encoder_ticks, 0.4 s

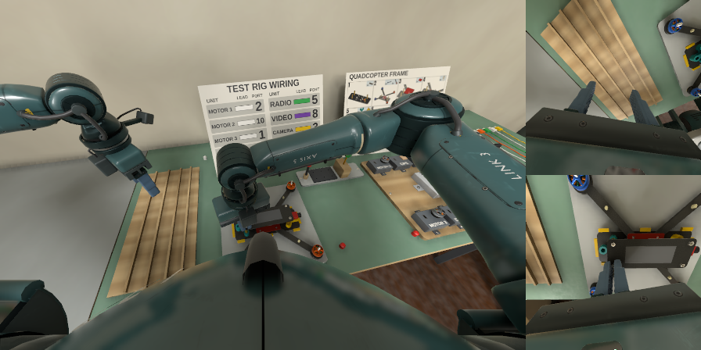R joints 90 7 -100 110 -94 81 -101, 312 45 66, 0 0 -100, 42 -91 0, 5. L joints 118 67 -117 122 -82 84 16, 377 286 149, 1 1 -100, -58 -81 -1, 62. Torso joints 373. Base. Head 0 48. Camera 108 0 479, 67 0 -74, 0 -100 0
3067,2131,913,3301,978,2967,895,5,3396,2813,718,3437,1117,3003,2231,62,373,0,0,2048,2049,2593

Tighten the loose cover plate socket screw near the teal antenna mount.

3048,2134,929,3299,968,2987,1540,0,3396,2813,718,3437,1117,3003,2231,62,373,0,0,2048,2049,2593
